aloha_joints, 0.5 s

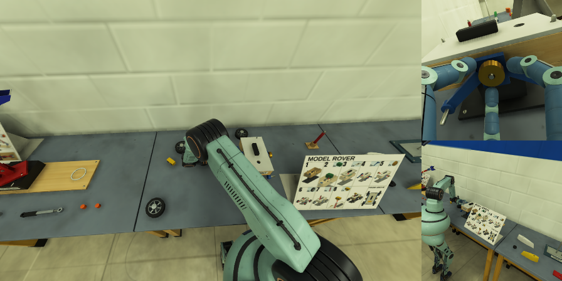R joints -32 70 86 -60 102 -62, 434 38 128, -1 -100 0, -71 1 -71, 42, tips 0 -29 147, 25 14 147, -25 14 147. Torso joints 322. Base. Camera 43 205 767, 62 -4 -78, -7 -100 0
[-0.564, 1.228, 1.496, -1.039, 1.788, -1.075, 0.29, 0.000, -0.029, 0.147, 0.025, 0.014, 0.147, -0.025, 0.014, 0.147, 0.322, 0.000, 0.000, 0.000]

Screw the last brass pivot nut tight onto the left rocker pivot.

[-0.564, 1.227, 1.497, -1.039, 1.785, -2.056, 0.29, 0.000, -0.029, 0.147, 0.025, 0.014, 0.147, -0.025, 0.014, 0.147, 0.322, 0.000, 0.000, 0.000]
